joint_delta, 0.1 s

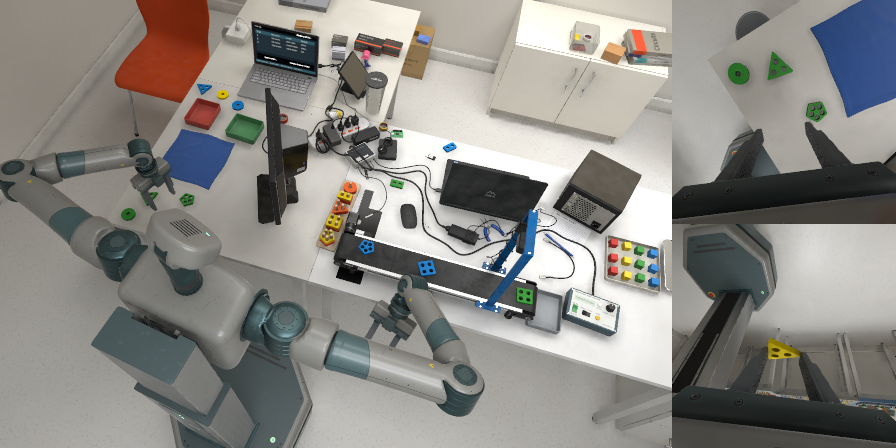R joints 81 88 -106 126 -71 99 -130, 196 -445 124, -69 15 -71, -22 -98 1, 57. L joints 79 83 -90 127 -98 81 -59, 414 450 118, 0 -1 -100, 97 -23 0, 77. Torso joints 673. Base. Camera -260 -484 1627, 48 19 -86, 41 -91 3

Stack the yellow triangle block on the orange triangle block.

R500500500499500500498490 L500500500501499501501500 B505546494
